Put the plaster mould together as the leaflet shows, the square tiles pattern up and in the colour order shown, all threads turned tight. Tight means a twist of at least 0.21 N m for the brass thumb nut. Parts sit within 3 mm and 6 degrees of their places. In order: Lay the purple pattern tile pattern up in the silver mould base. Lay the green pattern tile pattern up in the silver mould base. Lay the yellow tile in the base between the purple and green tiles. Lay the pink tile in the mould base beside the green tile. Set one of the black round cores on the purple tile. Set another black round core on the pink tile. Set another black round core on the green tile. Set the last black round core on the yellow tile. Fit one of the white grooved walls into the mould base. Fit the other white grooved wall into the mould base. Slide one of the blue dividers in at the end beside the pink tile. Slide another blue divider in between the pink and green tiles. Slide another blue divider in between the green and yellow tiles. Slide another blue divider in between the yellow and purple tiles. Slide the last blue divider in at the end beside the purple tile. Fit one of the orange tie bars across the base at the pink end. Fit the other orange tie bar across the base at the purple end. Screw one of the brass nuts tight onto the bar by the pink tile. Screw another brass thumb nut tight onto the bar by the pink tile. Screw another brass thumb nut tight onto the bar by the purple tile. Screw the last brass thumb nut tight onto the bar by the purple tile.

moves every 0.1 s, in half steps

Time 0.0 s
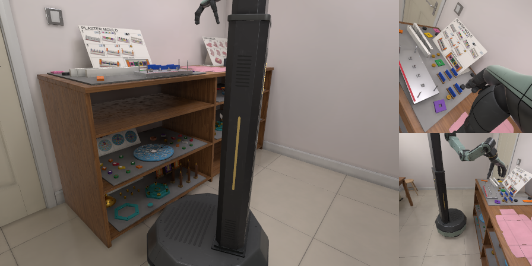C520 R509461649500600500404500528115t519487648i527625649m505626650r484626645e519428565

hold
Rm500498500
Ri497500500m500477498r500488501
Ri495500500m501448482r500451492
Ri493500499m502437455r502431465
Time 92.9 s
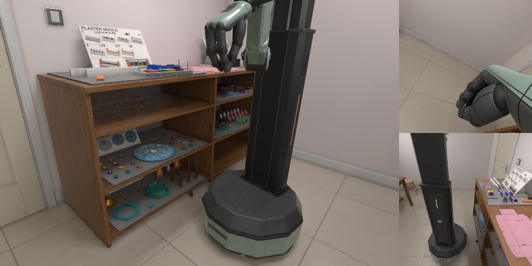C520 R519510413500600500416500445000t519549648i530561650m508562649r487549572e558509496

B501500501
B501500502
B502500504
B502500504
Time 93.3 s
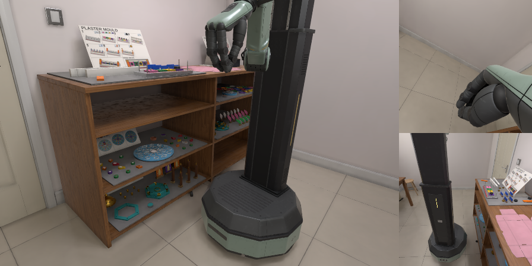C520 R519510412500600500417500444000t519549648i530561650m508562649r487549572e558509496

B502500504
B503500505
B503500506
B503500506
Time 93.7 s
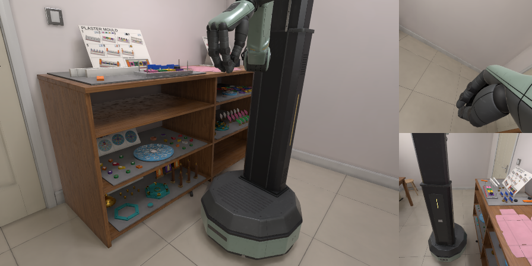C520 R520510410500600500418500443000t519549648i530561650m508562649r487549572e558509495

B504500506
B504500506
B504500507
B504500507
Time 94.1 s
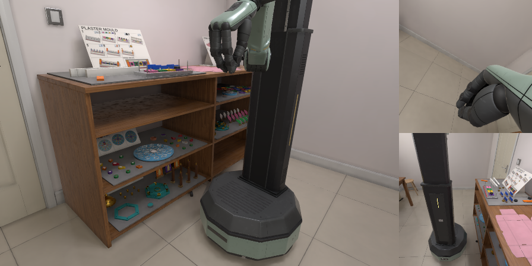C520 R522510407500600500419500442000t519549648i530561650m508562649r487549572e558509493

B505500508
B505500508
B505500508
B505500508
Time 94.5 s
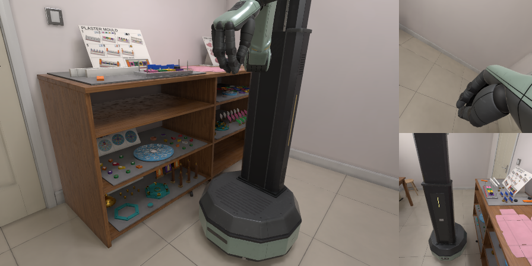C520 R523510405500600500420500440000t519549648i530561650m508562649r487549572e557509491

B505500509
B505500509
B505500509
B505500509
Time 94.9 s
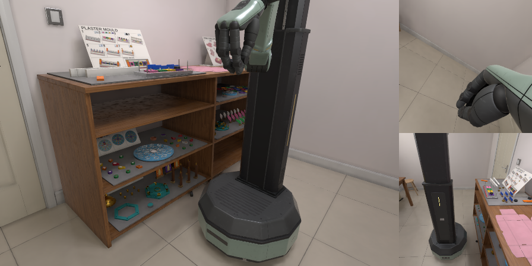C520 R526510402500600500422500437000t519549648i530561650m508562649r487549572e557509489

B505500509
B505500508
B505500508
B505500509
